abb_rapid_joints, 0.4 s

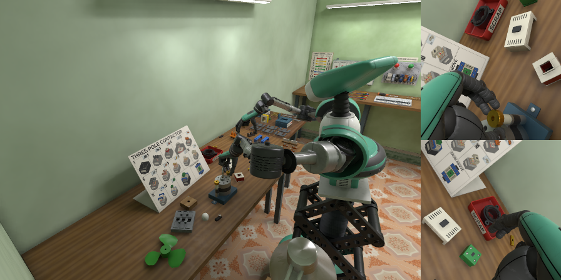R joints 59 55 -40 122 60 -84 32, 493 -170 1008, 1 0 -100, 94 34 0, 88, tips 15 -5 125, 24 98 125, 7 98 126, -10 40 66, -21 39 59. L joints 117 53 -119 120 66 -50 36, 486 133 917, 4 19 -98, -79 61 9, 26, tips 15 -26 124, 24 -67 126, 6 -67 125, -10 -39 64, -22 -39 59. Torso joints 242. Base. Camera 112 1028 1578, 42 -79 -44, -89 -45 -4
T_ROB_R: MoveAbsJ [59.5,54.6,-39.6,121.8,59.5,-84.4,31.7], vmax, fine, tool0;
T_ROB_R: g_MoveTo 87.9;
T_ROB_R: Set_thumb [15.2,-4.5,124.8];
T_ROB_R: Set_index [23.6,98.5,125.3];
T_ROB_R: Set_middle [6.7,98.2,125.6];
T_ROB_R: Set_ring [-9.7,40.0,66.0];
T_ROB_R: Set_little [-21.4,39.2,59.4];
T_ROB_L: MoveAbsJ [117.4,52.6,-119.3,119.8,66.1,-49.9,36.2], vmax, fine, tool0;
T_ROB_L: g_MoveTo 25.7;
T_ROB_L: Set_thumb [15.4,-26.3,124.0];
T_ROB_L: Set_index [23.7,-67.3,125.5];
T_ROB_L: Set_middle [6.0,-66.8,125.2];
T_ROB_L: Set_ring [-9.6,-38.9,63.7];
T_ROB_L: Set_little [-21.5,-38.9,58.8];
Set_torso [242.0];
Set_base [0.0,0.0,0.0];

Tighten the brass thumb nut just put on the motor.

T_ROB_R: MoveAbsJ [59.4,54.6,-39.7,121.7,59.5,-84.4,31.7], vmax, fine, tool0;
T_ROB_R: g_MoveTo 88.2;
T_ROB_R: Set_thumb [14.8,-5.4,124.9];
T_ROB_R: Set_middle [6.7,98.0,125.6];
T_ROB_R: Set_ring [-9.8,40.1,66.2];
T_ROB_R: Set_little [-20.9,39.5,58.6];
T_ROB_L: MoveAbsJ [111.8,40.8,-115.1,121.7,49.4,-82.4,94.4], vmax, fine, tool0;
T_ROB_L: g_MoveTo 26.5;
T_ROB_L: Set_thumb [15.6,-26.6,124.1];
T_ROB_L: Set_middle [6.0,-67.8,125.2];
T_ROB_L: Set_ring [-9.6,-40.1,65.1];
T_ROB_L: Set_little [-21.5,-38.9,59.9];
Set_base [0.0,0.1,0.0];
